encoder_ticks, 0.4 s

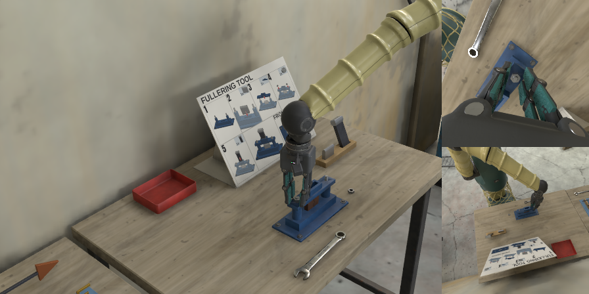R joints 142 -5 41 93 -24 -57 136, 683 168 108, 0 0 -100, 100 7 0, 27. Torso joints 455. Base. Camera 223 1330 988, 44 -74 -50, -87 -48 -5
3669,1985,2514,3105,1775,1402,3601,27,455,0,0,2048

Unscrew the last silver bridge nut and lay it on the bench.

3699,1950,2470,3106,1848,1422,3786,7,455,0,0,2048
